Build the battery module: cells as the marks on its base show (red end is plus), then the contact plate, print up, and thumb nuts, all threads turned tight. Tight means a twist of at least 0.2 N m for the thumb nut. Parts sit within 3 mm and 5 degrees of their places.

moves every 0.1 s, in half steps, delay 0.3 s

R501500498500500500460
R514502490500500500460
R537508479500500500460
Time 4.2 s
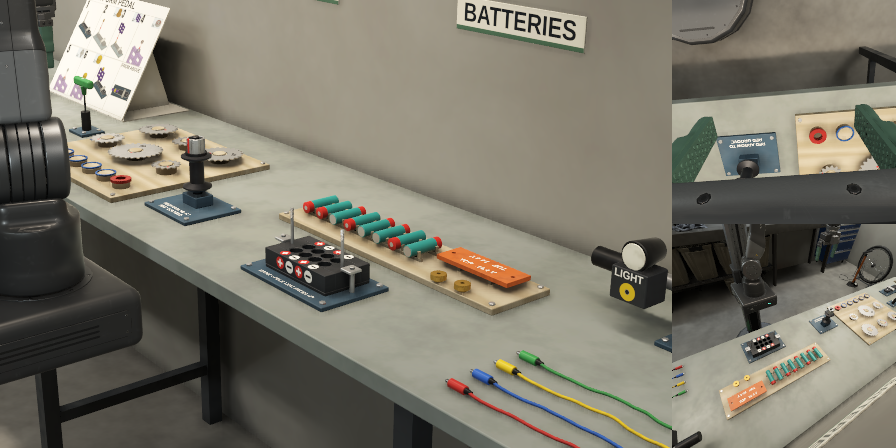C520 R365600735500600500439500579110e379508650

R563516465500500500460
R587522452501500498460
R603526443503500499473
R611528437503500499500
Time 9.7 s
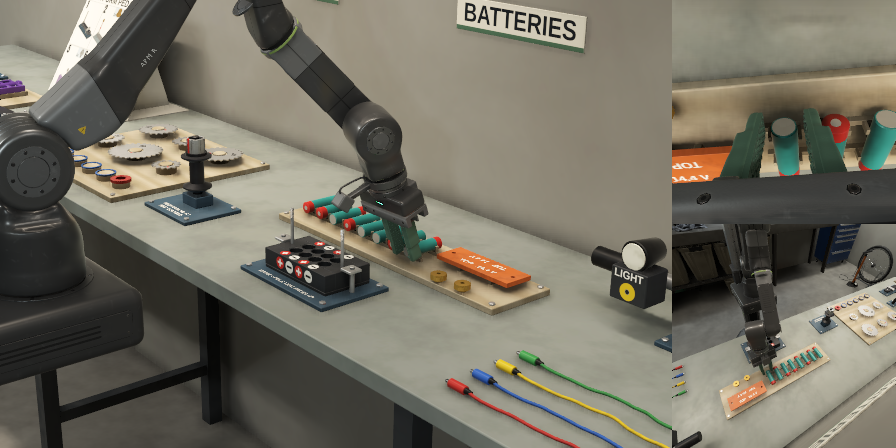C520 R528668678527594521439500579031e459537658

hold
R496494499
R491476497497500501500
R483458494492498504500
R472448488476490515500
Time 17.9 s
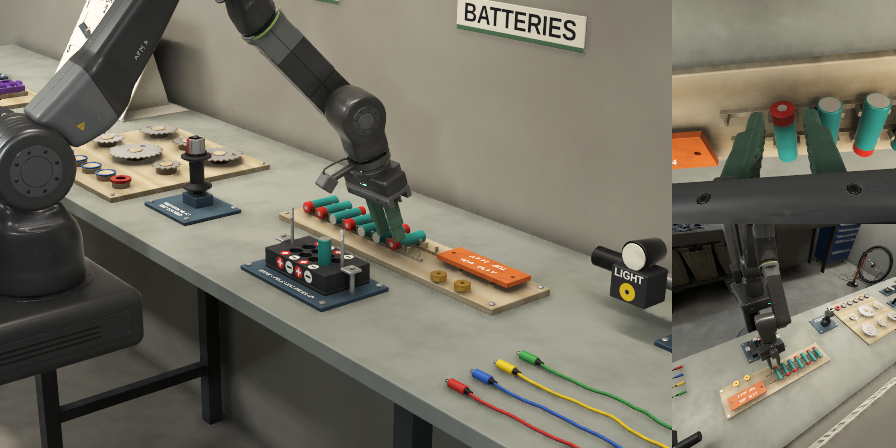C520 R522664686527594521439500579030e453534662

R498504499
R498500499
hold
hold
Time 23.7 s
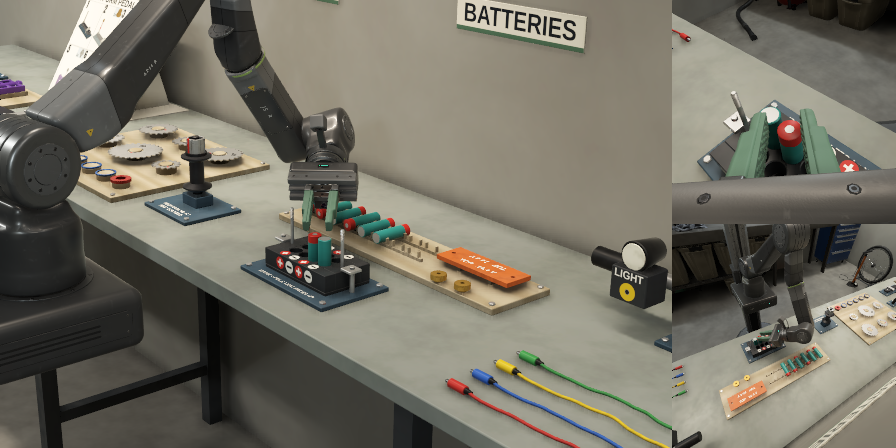C520 R491649661490544411401503512025e451550688

R537510551560528468500
R539514552560528468500
R539518552560526468500
R539520552560526468500
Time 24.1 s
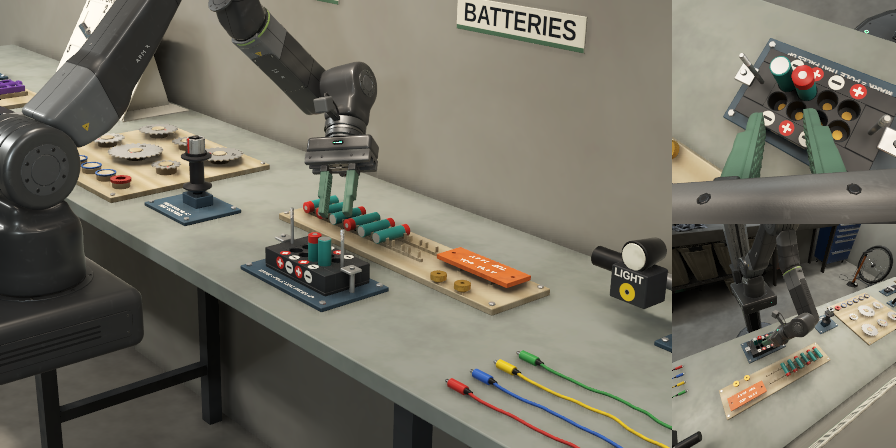C520 R499648671489578438408515536030e448539678

R536524553560526468500
R535526551558526468500
R531526545555526471500
R525524537547522474500
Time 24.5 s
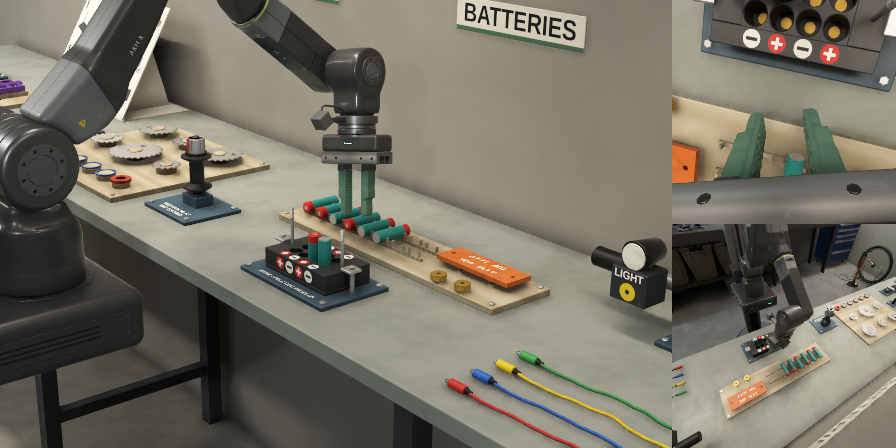C520 R508653683503598480422514561030e446532669

R517522525535514480500
R508518513521508488500
R502510505510504495500
hold
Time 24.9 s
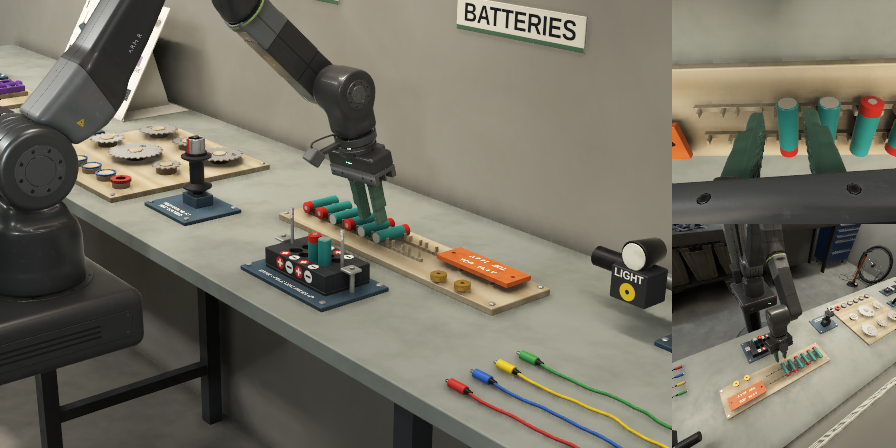C520 R515658692523596515437503577030e446530665

hold
R496514499
R496530499
R498532499
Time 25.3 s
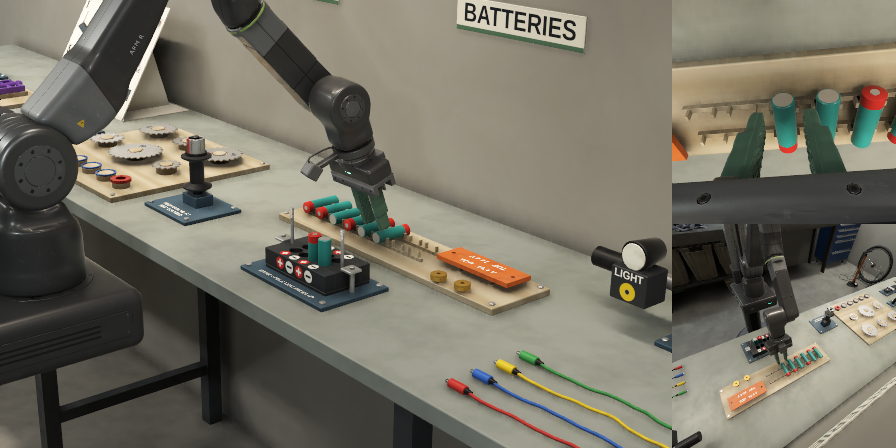C520 R516660693527594521439500579030e447531665

R498524499
R498516499
R498510499500500500479
R498504499
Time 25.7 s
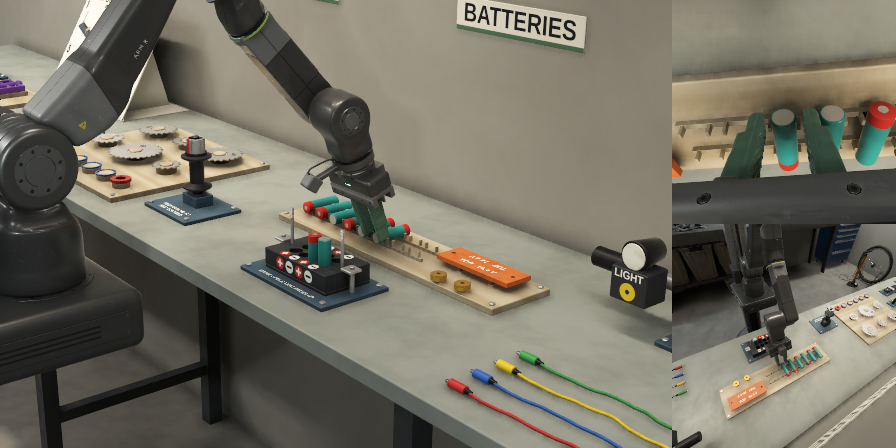C520 R516666693527594521439500579030e450534667

hold
hold
hold
hold
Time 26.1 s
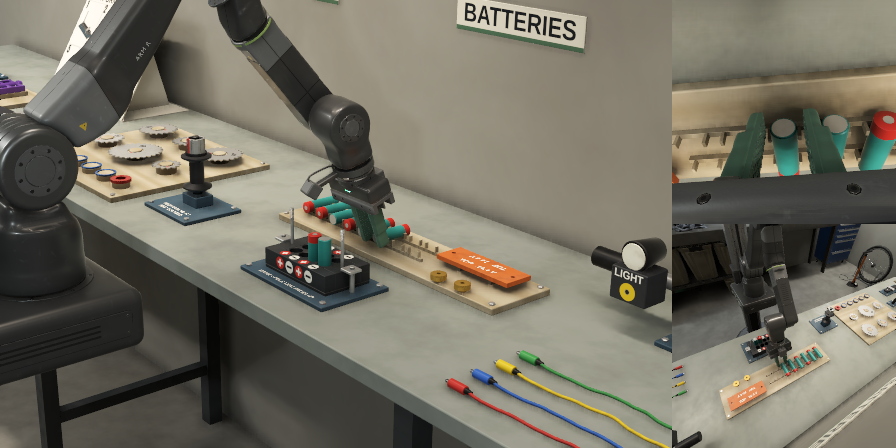C520 R516668693527594521439500579030e451535668

R498494499
R493478495497498501500
R487458489491494501500
R479450482475484506500
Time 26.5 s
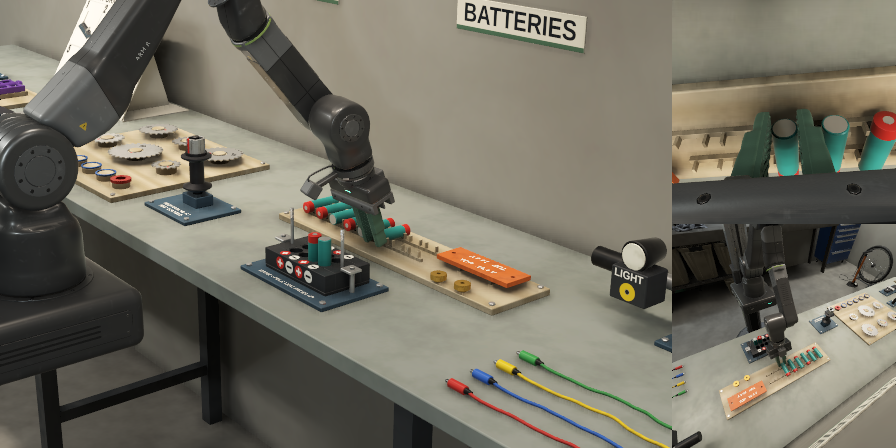C520 R516668693527594521439500579020e451535668

R474452478456472512500
R473458474444466514500
R470460470440464515500
R468462470440462515500
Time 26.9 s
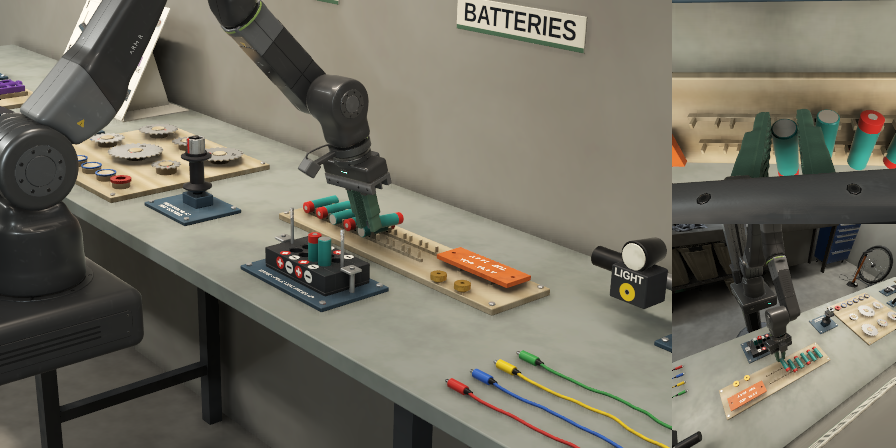C520 R512659690520598506429511570020e445530666

R466466469440462515500
R466470469438462514500
R467474467437462516500
R467476467437462516500
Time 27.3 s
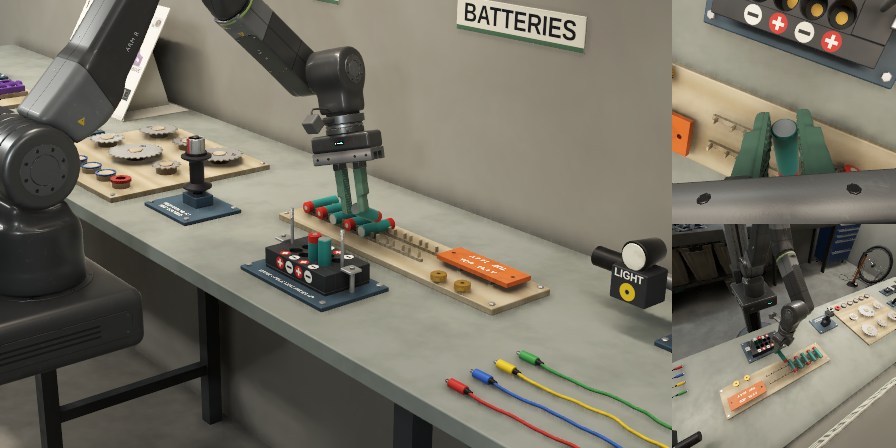C520 R506652684513595471413525542020e441530671

R465476466440462515500
R464480464440462515500
R465482462440462515500
R465488462443466516500
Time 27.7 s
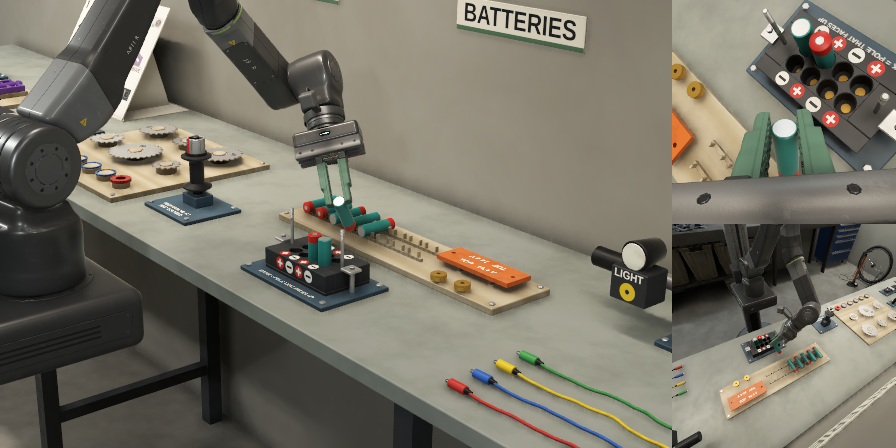C520 R499646677517574435403525502020e439534680

R465494462450470514500
R467502461468480508500
R472508465486492504500
R485508478496498501500
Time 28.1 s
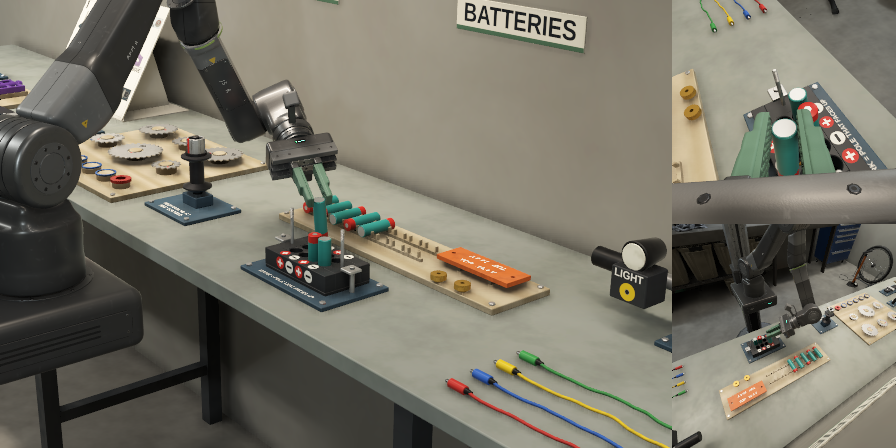C520 R490643668533539414406504465020e436540690

hold
hold
hold
hold
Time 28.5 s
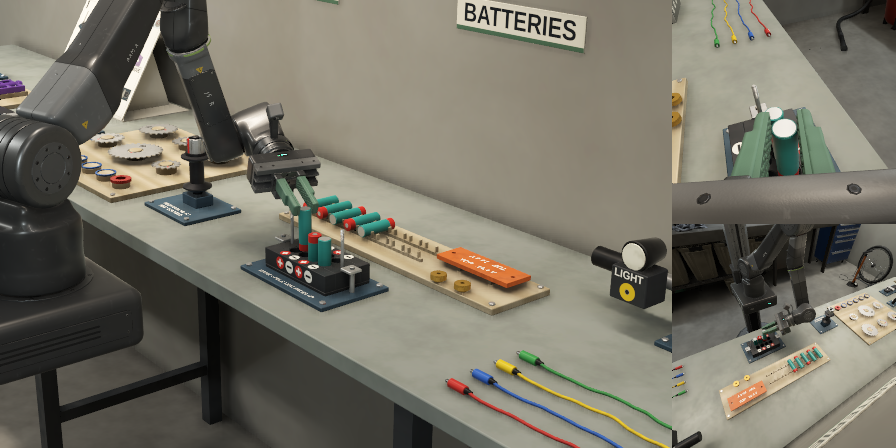C520 R487644664536534413408500461020e436541691

hold
R499498497
hold
R499498497
hold
R499498497
hold
R501500496
R501504496
R499506496
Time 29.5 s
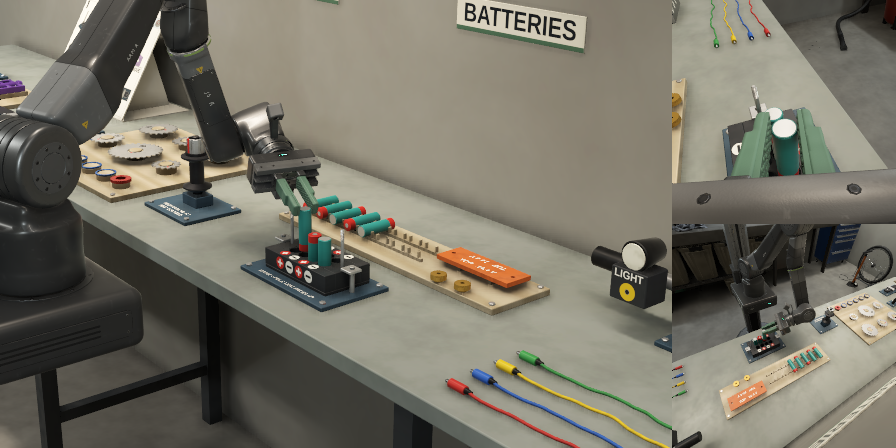C520 R487644664536534413408500462020e436541691

R499508496
R499510497
R498510499
R498510499
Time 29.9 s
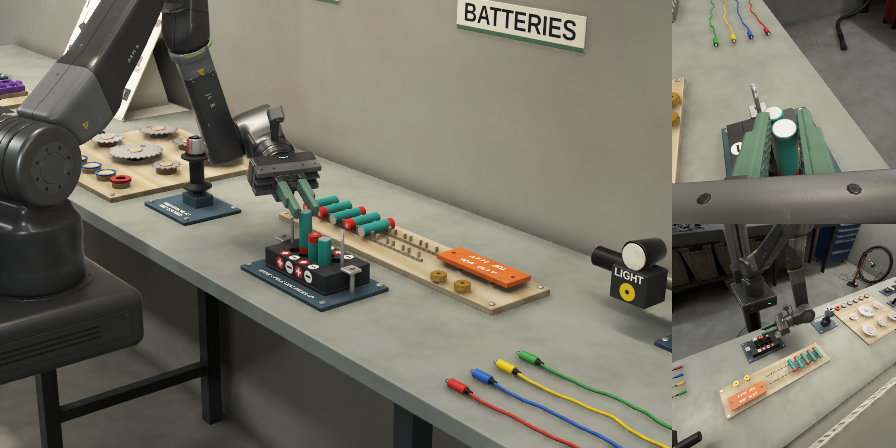C520 R487645663536534413408500462020e437542691

R501510498
R501510498
R500510500502500501500
R498510499
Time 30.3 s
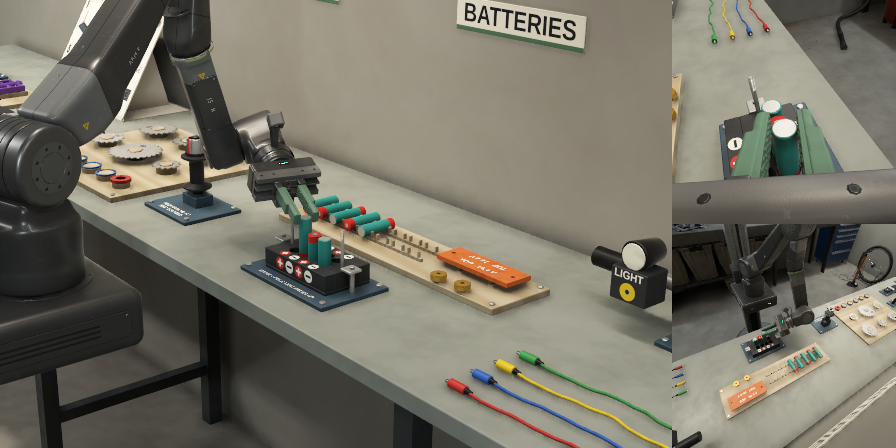C520 R487648663536534413408500462020e438544692

R499510497
R499510497
R500510500
R500510500
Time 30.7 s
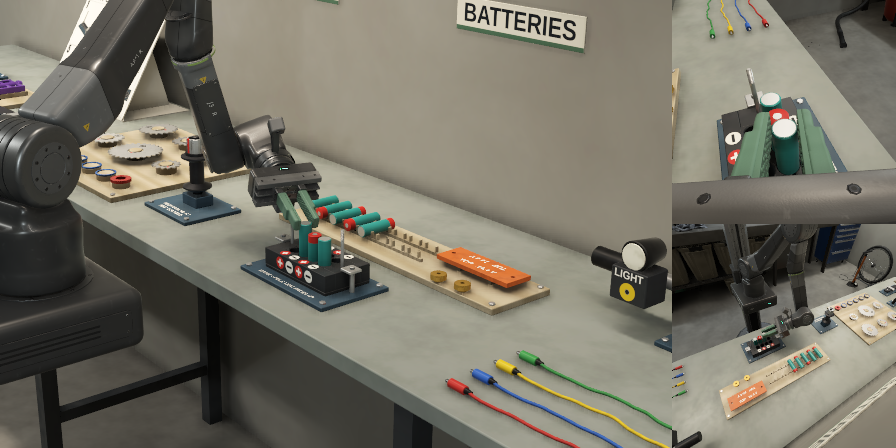C520 R487650663536535413408500462020e439545693

R499506497
R499502497
hold
hold
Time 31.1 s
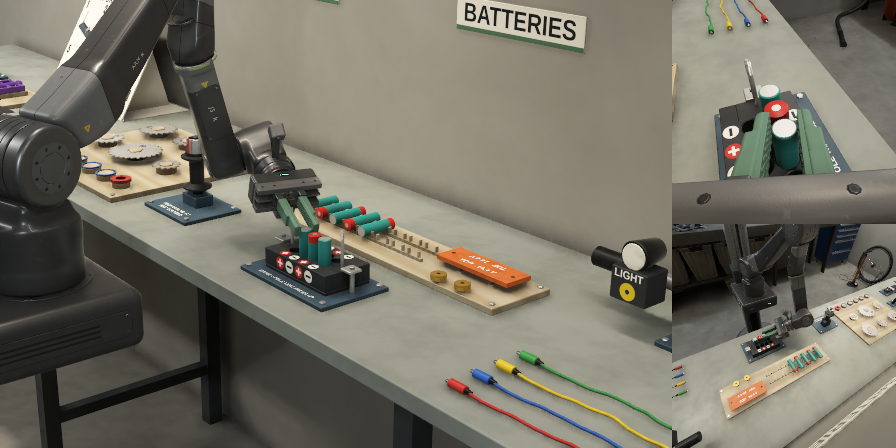C520 R487653663536534413408499462020e440548695

R498500499500500500510
R498500499500500500505
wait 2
R500492500
R502470505
R507454515505504498500
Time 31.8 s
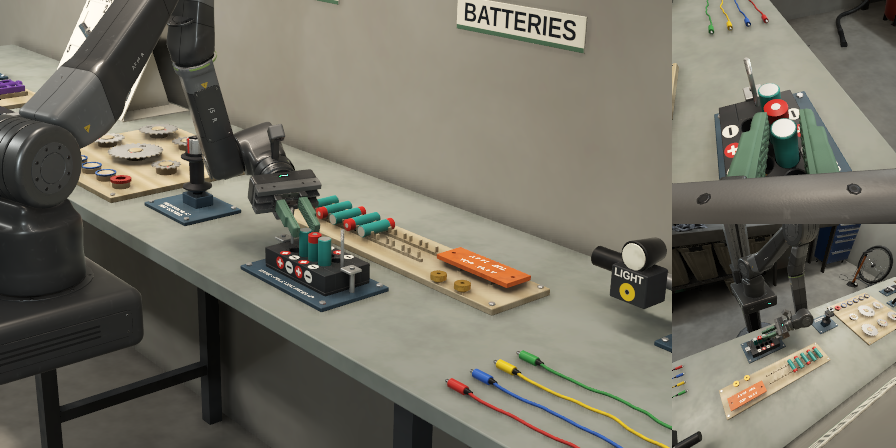C520 R487653663536534413408500462030e440548695

R513458536523514495500
R517470553539524491505
R522488559551532486500
R522502559558538485500
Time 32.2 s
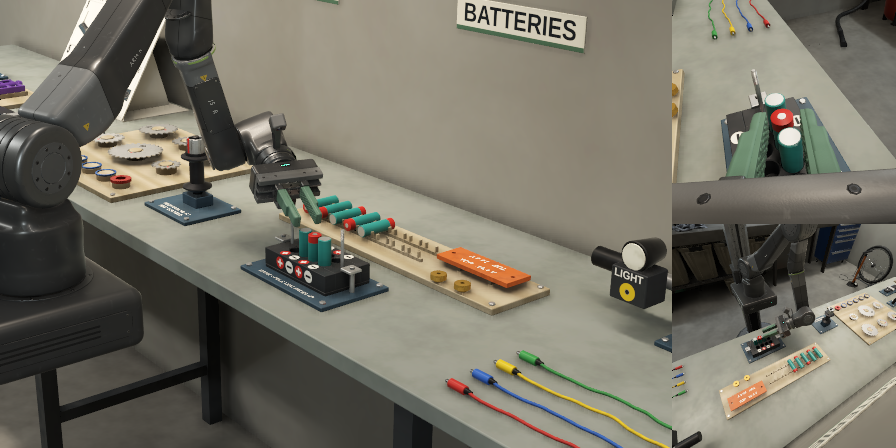C520 R488647665535536413407501463025e438544692

R521510556561538483500
R520516558561538483500
R521520556561538483500
R521520556561538483500
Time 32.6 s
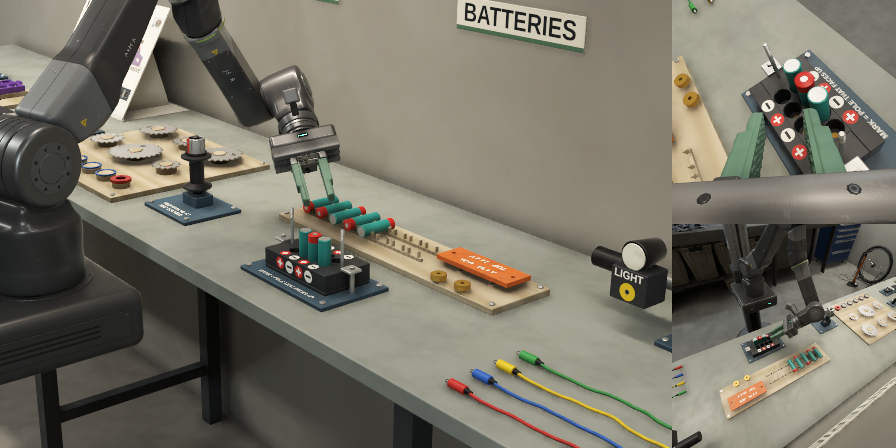C520 R492644678521563425402519489030e436536686

R517522555563538484500
R517524555563538484500
R518528551561538483500
R519528549560536485500
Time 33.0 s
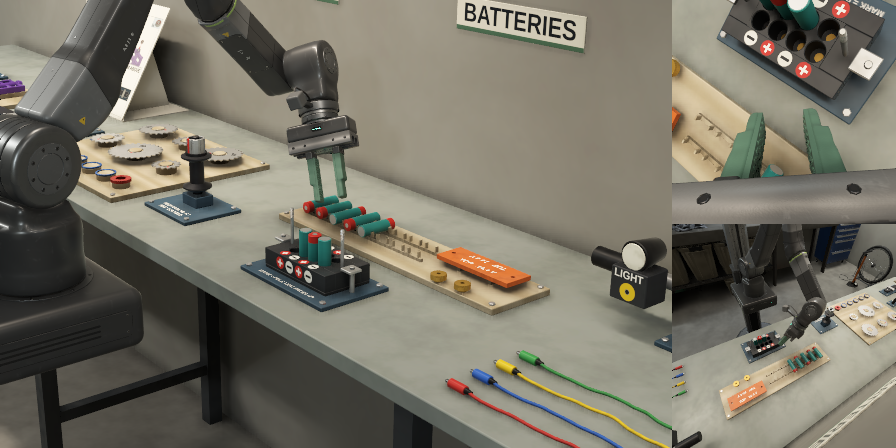C520 R497649691513589456408528529030e436532679

R516528544558534486500
R511526536549530488500
R506522525536522489500
R504518514524512493500
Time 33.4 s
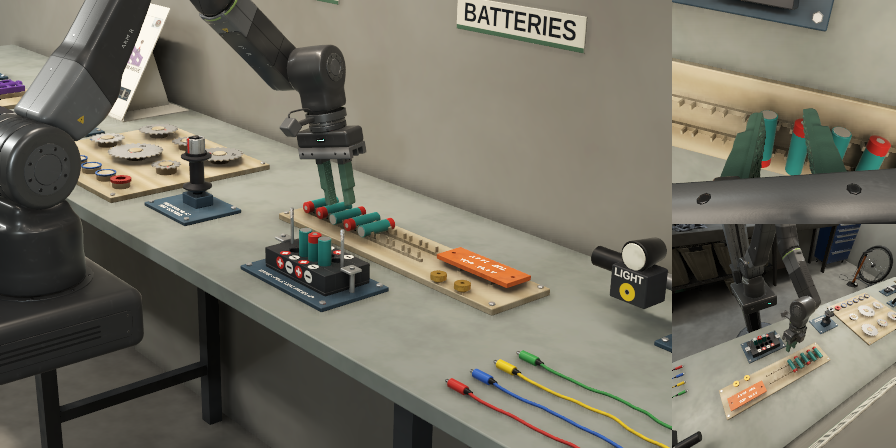C520 R502655704519598501427513568030e438529673

R501510504511506498500
hold
hold
hold
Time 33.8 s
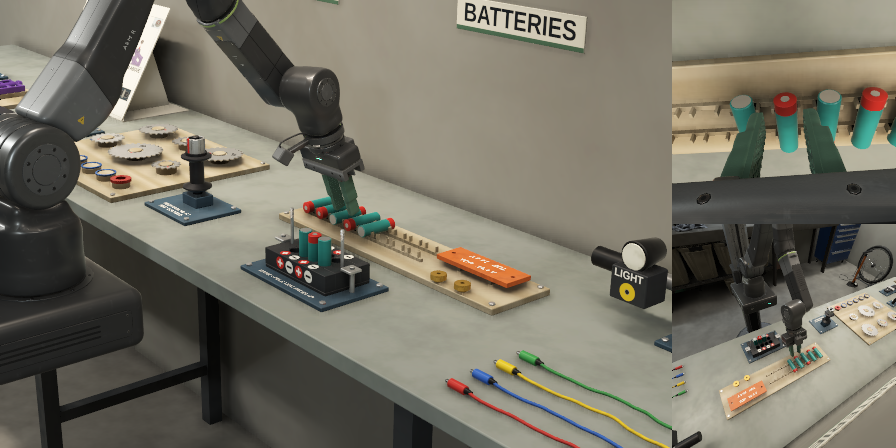C520 R504660709527594521439500579030e439530673

R498498499
hold
R497498501
hold
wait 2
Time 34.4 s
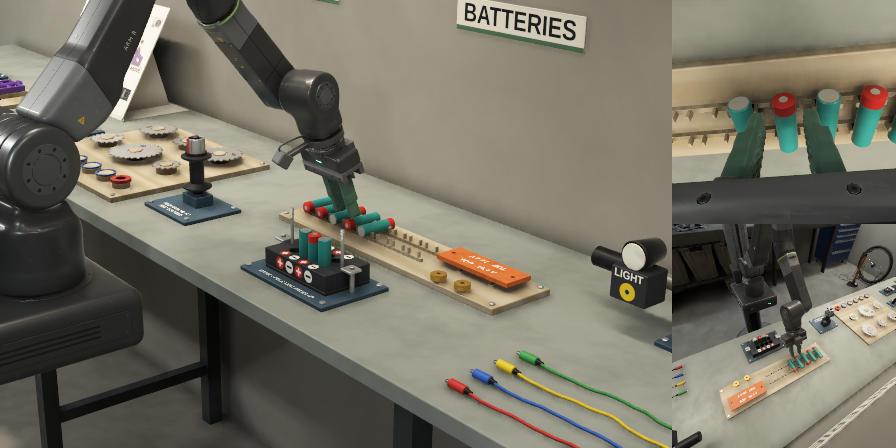C520 R504660709527594521439500579030e439530673

R499516497
R499530497500498500500
R501532498
R501526498
R499518497
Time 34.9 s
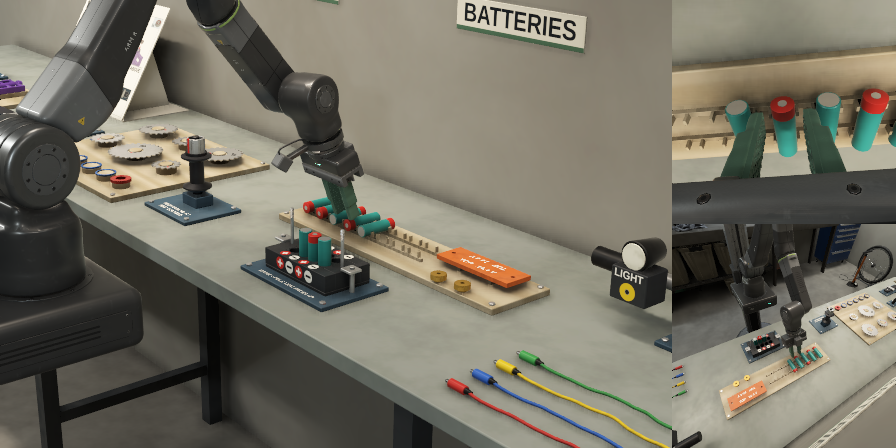C520 R504662709527594521439500579030e440531674

R499510497498500499479
R498504499
hold
hold
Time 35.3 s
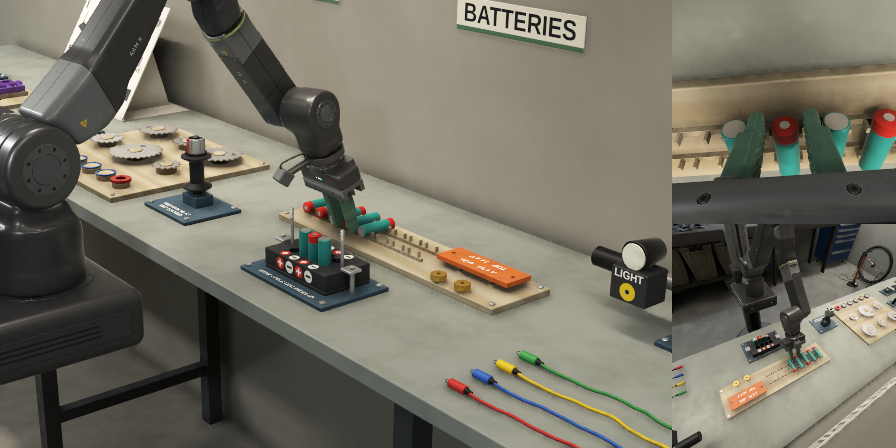C520 R504668709527594521438500579030e443534676

R499496497
R496480492492496504500
R494464487480490508500
R488454479464480513500
R482452468449472518500
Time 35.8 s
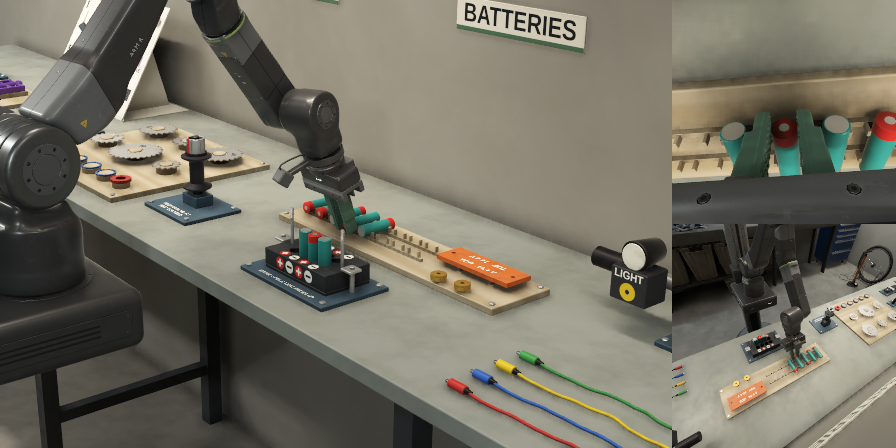C520 R504668709527594520438501579020e443535677

R479450458441468524500
R477452452436466524500
R474458448434464523500
R472462448434464525500
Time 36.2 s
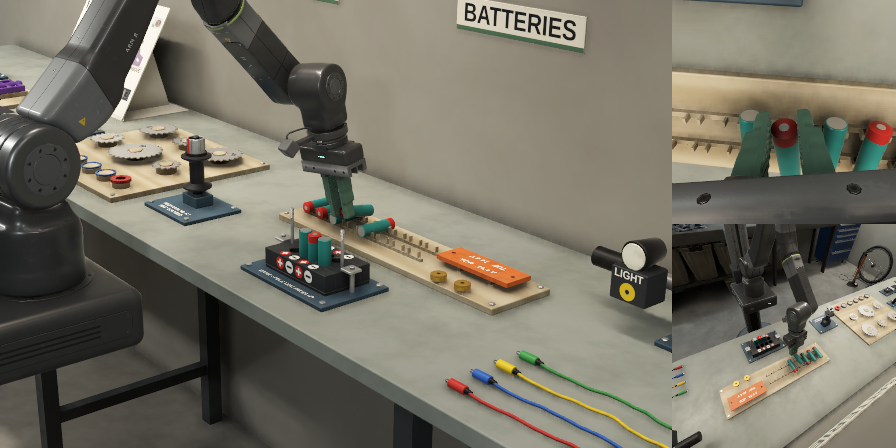C520 R501659705516599499427513567020e439532676

R473464446434466525500
R471466443434466523500
R469472438434464523500
R467476437436464526500
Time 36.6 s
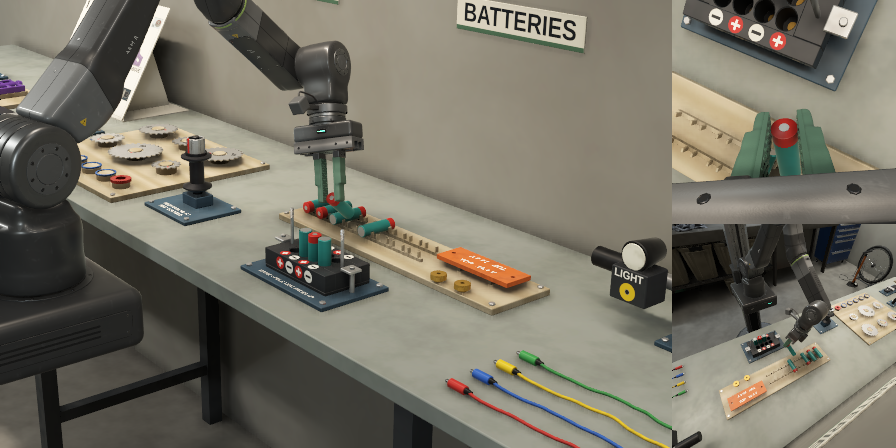C520 R496650694504589455409522536020e439535682

R467482437439468523500
R466488439446470521500
R471498445464480513500
R476508455483492505500
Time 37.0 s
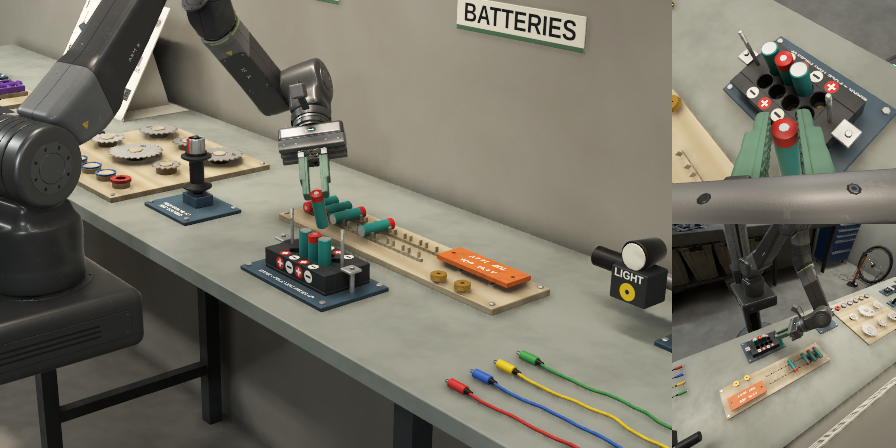C520 R490644681507558419401513501020e438541690

R484508473495498502500
R495502490
hold
hold
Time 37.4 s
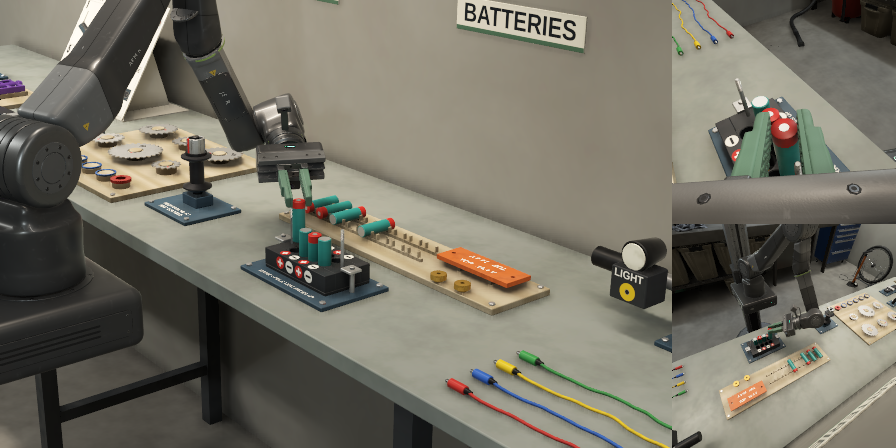C520 R483644669516535408401501483020e437545694

hold
hold
hold
R499500497
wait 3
R499500497
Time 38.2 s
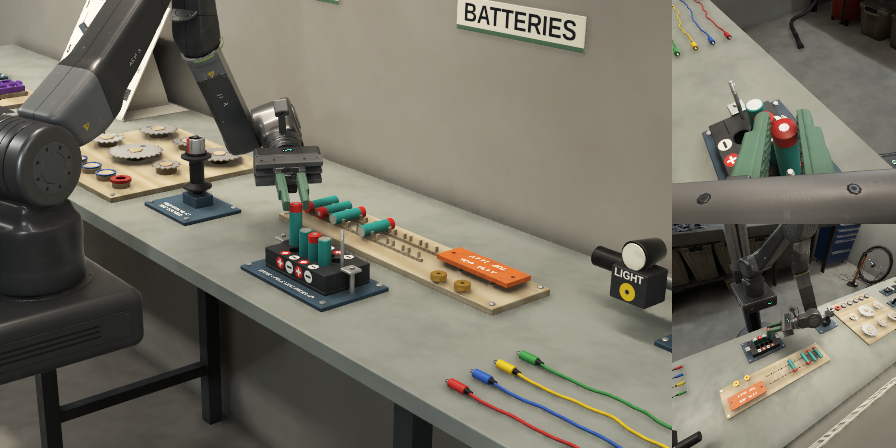C520 R483644668516534407401500483020e438545694

R499504496
R499508496
R499510497
R499510497
R499510497
